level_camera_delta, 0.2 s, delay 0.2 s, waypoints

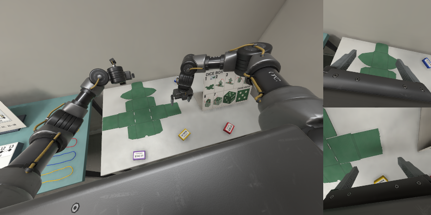R 129 621 450, 0 100 0, 97 0 26, 110. L -247 514 570, -15 70 70, 97 -1 22, 110. Base. Camera 764, 0 84 55, 100 0 0

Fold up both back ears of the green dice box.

R500500499 L490570460486504486500 B500500499
